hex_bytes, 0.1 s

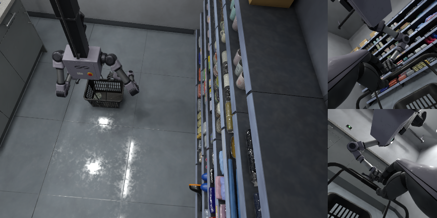R -429 2013 1459, -86 52 2, -52 -86 1, 17, tips 15 31 124, 22 64 125, 5 63 125, -12 64 121, -31 61 109. L -577 2015 1462, 86 52 -1, -52 86 1, 18, tips 14 -30 125, 22 -62 125, 5 -63 125, -12 -62 122, -31 -61 109. Base. Camera 2431, 7 87 49, 100 -8 0

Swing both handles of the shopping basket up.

80384886F70D7FC801C2D8008008007F67ED7FF8008008008097F880E8008008008017B486C8F27FB802C3F800800800800800800800800800800800800800800800800800800
